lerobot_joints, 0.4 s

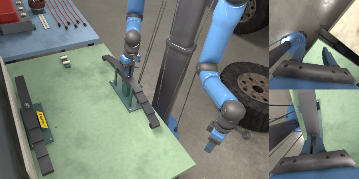R joints -33 -25 132 0 -107 146, 241 -112 1000, 0 -1 -100, 92 -39 0, 16. L joints 36 -3 112 0 -109 -126, 350 410 993, 0 1 -100, 100 0 0, 58. Torso joints 845. Base. Camera 977 365 1775, -61 -35 -71, -59 80 10
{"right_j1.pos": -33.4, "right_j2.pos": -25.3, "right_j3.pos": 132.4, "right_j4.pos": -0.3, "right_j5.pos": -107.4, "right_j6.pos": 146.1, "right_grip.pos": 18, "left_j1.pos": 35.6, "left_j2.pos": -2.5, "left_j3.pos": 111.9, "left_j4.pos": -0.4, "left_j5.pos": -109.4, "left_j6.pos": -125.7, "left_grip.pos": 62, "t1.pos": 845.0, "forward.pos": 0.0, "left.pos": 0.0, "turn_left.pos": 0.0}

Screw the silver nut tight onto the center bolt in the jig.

{"right_j1.pos": -33.9, "right_j2.pos": -25.6, "right_j3.pos": 132.6, "right_j4.pos": -0.1, "right_j5.pos": -106.8, "right_j6.pos": 168.0, "right_grip.pos": 33, "left_j1.pos": 35.7, "left_j2.pos": -2.5, "left_j3.pos": 111.9, "left_j4.pos": -0.4, "left_j5.pos": -109.4, "left_j6.pos": -125.8, "left_grip.pos": 62, "t1.pos": 845.0, "forward.pos": 0.0, "left.pos": 0.1, "turn_left.pos": 0.0}
